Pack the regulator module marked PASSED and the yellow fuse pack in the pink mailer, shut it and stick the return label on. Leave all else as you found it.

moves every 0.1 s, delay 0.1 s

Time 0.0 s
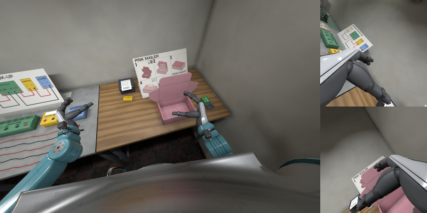C555 R523599325416512553550481584096t515488623i521606624m504606625e581605215 L406601327523509597597497477096t515512623i521394624m504394625e393595209 E491555

hold
B501500495
B503500484
B506499468
B508498453
B510498441
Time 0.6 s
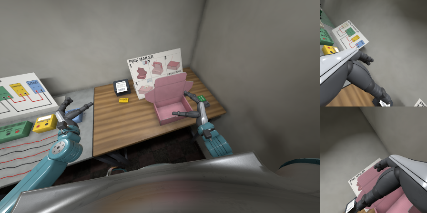C555 R523599325416512553550481584096t515488623i521606624m504606625e582605216 L406601327523509597597497477096t515512623i521394624m504394625e394595207 E491555

B511497434
B512497431
B512497431
B511498436
B510498445
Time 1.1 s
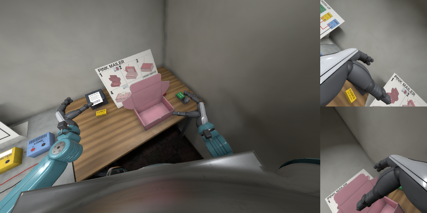C555 R523599325416512553550481584096t515488623i521606624m504606625e582605216 L406601327523509597597497478096t515512623i521394624m504394625e394595205 E491555

B507499457
B505499472
B502500488
hold
hold
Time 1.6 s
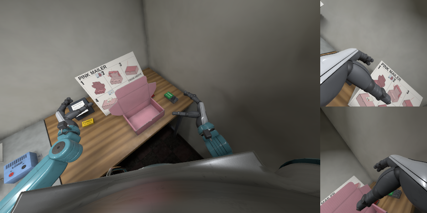C555 R523599325416512553550481584096t515488623i521606624m504606625e581605215 L405601327523509597597497478096t515512623i521394624m504394625e393595209 E491555

hold
hold
hold
hold
hold
R500502500 L500502500
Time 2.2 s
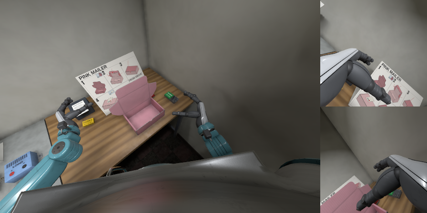C555 R523599325416512553550481584096t515488623i521606624m504606625e581605215 L406601327523509597597497477096t515512623i521394624m504394625e393595209 E491555

R500508500e495508498 L500508500e501508500
R500517500e492517497 L500517500e501517500
R500524500e492522497 L500524500e501523500
R500526500e493522497 L500526500e502524499
R500525500e495521498 L500525500e502523499
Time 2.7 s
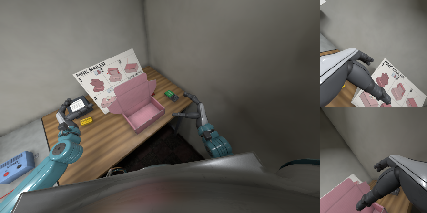C555 R523600324416512553550481584096t515488623i521606624m504606625e579604213 L406602326523509597597497477096t515512623i521394624m504394625e394594208 E491555

R500521500e496520499 L500521500e500521500
R500515500e496520499 L500514500e498519501
Re496512499
hold
hold
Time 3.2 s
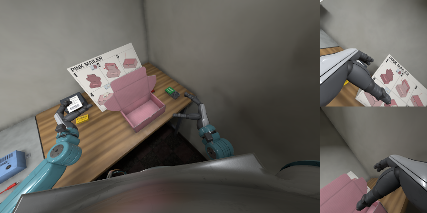C555 R523599323416512553550481584096t515488623i521606624m504606625e577604210 L406600324523509597597497477096t515512623i521394624m504394625e394595206 E491555

hold
hold
R500500500 E503499
E519492
E543481
E559474
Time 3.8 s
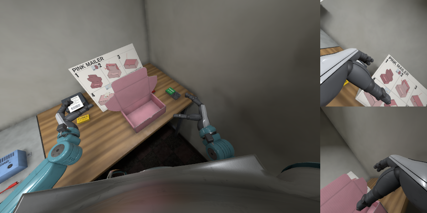C554 R525599322417512554552481583096t515488623i521606624m504606625e576604208 L408601326525509596597497475096t515512623i521394624m504394625e393595208 E492554

E555476
hold
hold
hold
hold
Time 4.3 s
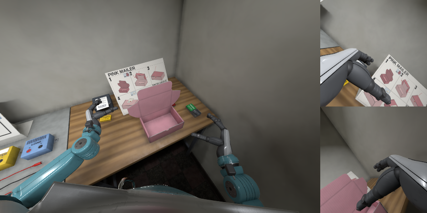C549 R545601313432512572570481569096t515488623i521606624m504606625e568606190 L432602344547509588589497454096t515512623i521394624m504394625e390597233 E506548

hold
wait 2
R503505510496495503500t500505501i500495501m500495500 L495494493501504506500t500496501i500505501m500505500
R506511520492489507500t500510501i500490501m500489500 L490486486502507513500t500490501i500510501m500511500
R510516531488484508500t500508501i500493501m500488500 L486479480503511519500t500489501i500512501m500512500
R512519537484481507500t500506500i500495500m500495500 L484475476503513522500t500487500i500512500m500512500
